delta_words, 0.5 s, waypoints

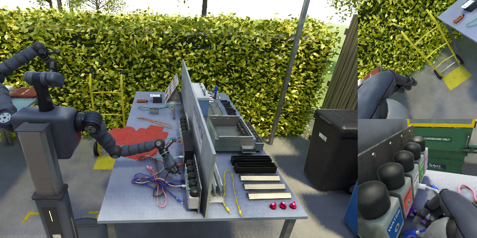R 41 1002 1221, 61 79 3, 5 0 -100, 10, tips 15 29 124, 15 64 125, 7 43 74, -10 40 66, -21 39 59. L -868 492 1628, 0 100 0, 6 0 -100, 96, tips 15 12 123, 21 -106 124, 4 -106 125, -13 -107 122, -28 -104 102. Base. Camera 1081, 2 45 89, 100 -4 0

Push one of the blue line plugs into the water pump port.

R right 3 down 38 near 17 tipnear 2 ccw 22 tipleft 8 open 1t500500500i500500500m500500500r500500500l500500500 B500500500
